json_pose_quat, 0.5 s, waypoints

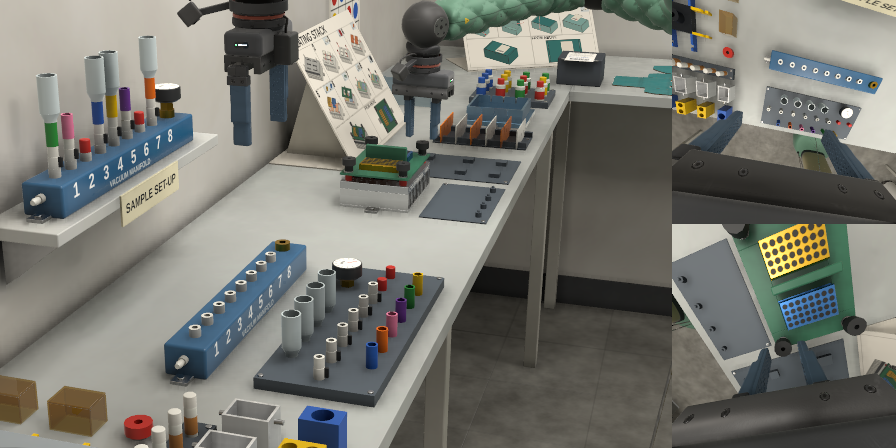R 684 -262 111, 0 0 -100, 100 -9 0, 38. L 693 556 329, 0 0 -100, 0 -100 0, 110. Base. Camera 195 1803 678, 29 -90 -34, -95 -31 0
{"right": {"position": [0.684, -0.262, 0.111], "rotation": [0.003, 0.738, 0.674, 0.000], "gripper": 0.038}, "left": {"position": [0.693, 0.556, 0.329], "rotation": [0.001, 1.000, 0.000, -0.001], "gripper": 0.110}, "base": [0.000, 0.000, 0.000]}

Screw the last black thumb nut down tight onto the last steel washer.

{"right": {"position": [0.704, -0.231, 0.155], "rotation": [0.001, 0.626, 0.780, 0.000], "gripper": 0.110}, "left": {"rotation": [0.000, 1.000, 0.000, 0.000]}}
